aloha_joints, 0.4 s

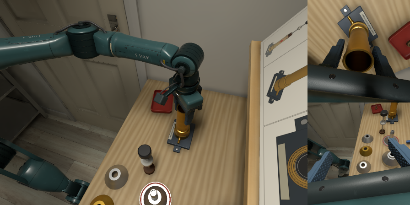R joints 49 35 -30 95 -65 88 -57, 443 -90 281, -22 88 -41, 97 26 4, 110. L joints 77 48 -73 57 -101 91 -130, 568 425 134, 0 -1 -100, -68 73 -1, 55. Torso joints 387. Base. Camera 626 95 591, -28 58 -77, 94 35 -7
[1.343, 0.836, -1.270, 0.992, -1.763, 1.594, -2.261, 0.50, 0.848, 0.612, -0.517, 1.658, -1.137, 1.541, -0.999, 1.00, 0.387, 0.000, 0.000, 0.000]

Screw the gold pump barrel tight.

[1.333, 0.839, -1.253, 1.000, -1.775, 1.595, -1.859, 0.50, 0.848, 0.612, -0.517, 1.658, -1.137, 1.541, -0.999, 1.00, 0.387, 0.000, 0.000, 0.000]
